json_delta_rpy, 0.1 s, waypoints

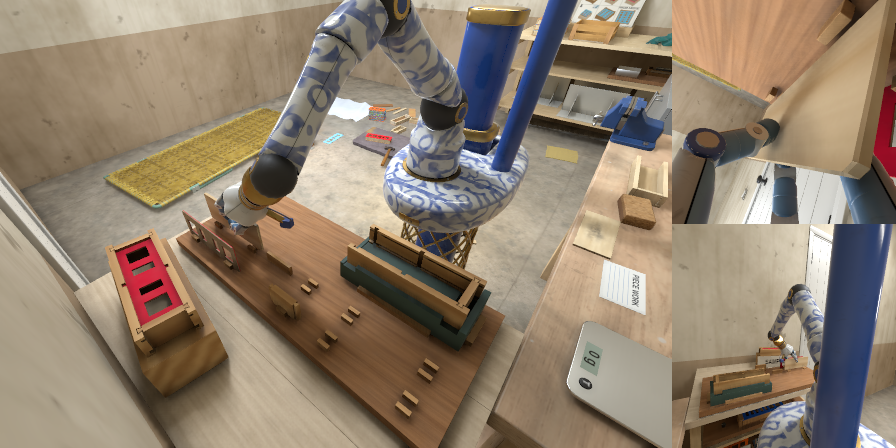R 561 -229 98, 0 -71 -71, 100 0 0, 1, tips 0 -12 146, 6 4 145, -5 4 145. Base. Camera 824 308 544, -57 -50 -65, -65 76 -1

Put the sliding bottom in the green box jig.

{"arm": {"position": {"x": -6.6, "y": 5.5, "z": 33.3}, "rotation": {"roll": 3.2, "pitch": 0.1, "yaw": -3.0}, "grip": 0.17, "thumb": {"thumb_x": 0.0, "thumb_y": 23.6, "thumb_z": -14.3}, "index": {"index_x": -26.6, "index_y": -16.4, "index_z": -23.3}, "middle": {"middle_x": 26.5, "middle_y": -16.6, "middle_z": -24.3}}, "base": {"forward": -0.3, "left": -0.2, "turn_left": 0.0}}
